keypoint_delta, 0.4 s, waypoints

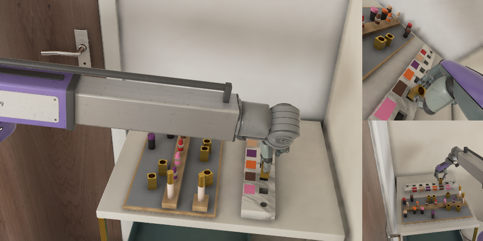R 218 728 902, 0 100 0, 16 0 99, 17, tips 15 31 122, 23 64 122, 6 63 123, -8 29 65, -17 31 57. Base. Camera 1619, 0 55 83, 100 0 0

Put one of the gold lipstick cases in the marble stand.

R500504499503500515497500487t501514495i499494498m499491497r500500498l501500501 B500500500
